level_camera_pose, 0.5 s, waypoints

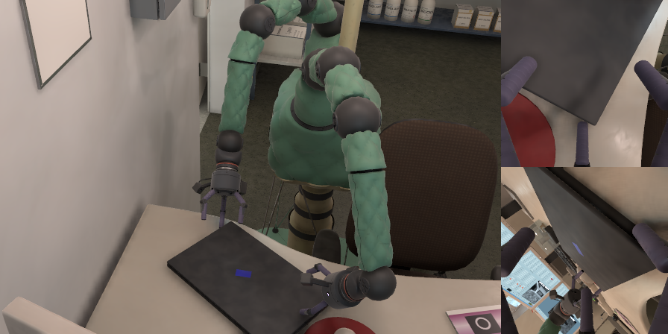R -34 1041 1125, -6 57 -82, -4 82 57, 102. L 205 1060 897, -41 77 49, -28 -61 74, 102. Camera 1835, 3 60 80, 100 -4 0
R492760531494557418496582557102 L551765474459577549472439574102

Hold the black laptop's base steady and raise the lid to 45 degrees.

R494761529496554416499584554102 L548760477466571561461430560102
